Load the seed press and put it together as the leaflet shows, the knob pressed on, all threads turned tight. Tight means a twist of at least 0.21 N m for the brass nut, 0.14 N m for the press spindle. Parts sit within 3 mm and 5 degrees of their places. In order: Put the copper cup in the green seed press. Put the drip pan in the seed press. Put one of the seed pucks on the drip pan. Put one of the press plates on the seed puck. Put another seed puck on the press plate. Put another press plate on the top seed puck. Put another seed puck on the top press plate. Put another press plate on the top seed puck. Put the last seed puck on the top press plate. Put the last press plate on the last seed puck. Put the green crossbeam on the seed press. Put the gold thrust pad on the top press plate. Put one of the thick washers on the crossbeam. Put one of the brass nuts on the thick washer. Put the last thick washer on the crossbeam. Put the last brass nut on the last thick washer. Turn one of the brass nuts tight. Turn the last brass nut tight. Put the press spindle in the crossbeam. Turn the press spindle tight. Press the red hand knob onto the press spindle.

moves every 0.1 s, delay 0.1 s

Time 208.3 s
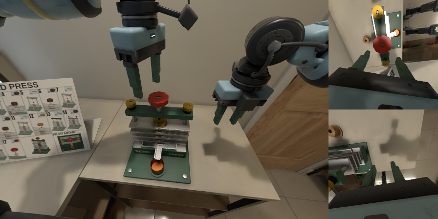C542 R544569305499600501600501501041e610515265 L484542311500600500455500411072e415507289 E505542

L452512505e458514491
L452515505e459516489
L452516505e460517487
L457515504e466516487
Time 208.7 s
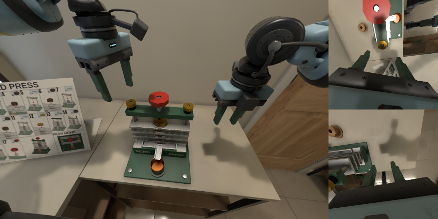C542 R544569305499600501600501501041e610515265 L463548313501600500455500411072e397512285 E505542

L467511503e475512489
L480508501
L492503501
hold
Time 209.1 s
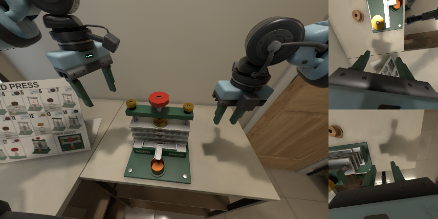C542 R544569305499600501600501501041e611515265 L451552314501600500455500411072e385518281 E505542

hold
hold
hold
hold
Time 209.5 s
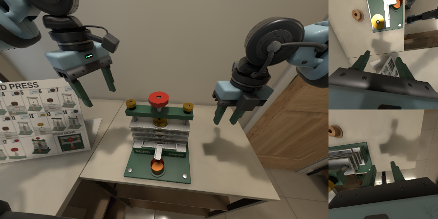C542 R544569305499600501600501501041e610515265 L450552314500600500455500411072e385518280 E505542

hold
hold
hold
hold
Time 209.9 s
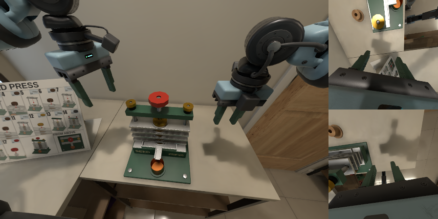C542 R544569305499600501600501501041e610515265 L450552314500600500455500411072e385518280 E505542

done
